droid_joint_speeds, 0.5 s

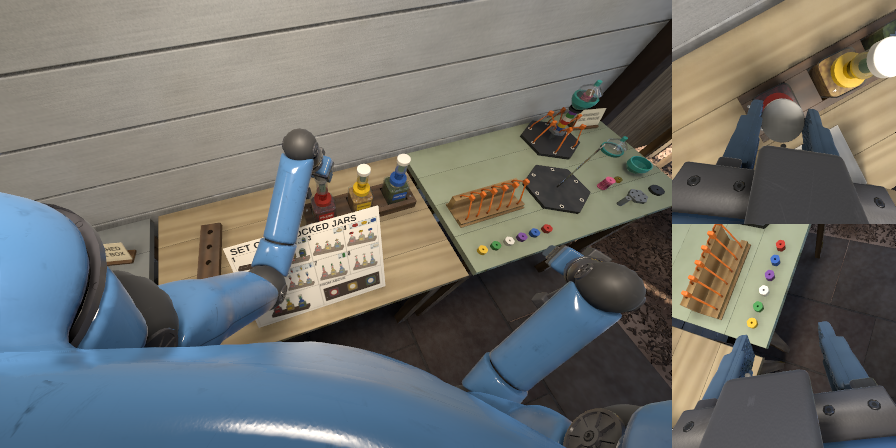R joints 30 -1 138 0 -94 1, 447 -429 316, 58 -34 -74, -52 -86 -1, 68. L joints -2 19 105 2 -98 -4, 614 189 253, 43 -5 -90, -11 -99 0, 43. Torso joints 828. Base. Camera 96 16 887, 49 12 -86, 24 -97 0

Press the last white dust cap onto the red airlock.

[-0.01, 0.01, -0.01, -0.01, 0.00, 0.01, 0.27, 0.00, -0.05, -0.12, 0.00, 0.16, -0.01, 0.66, 0.000, 0.000, 0.000, 0.000]
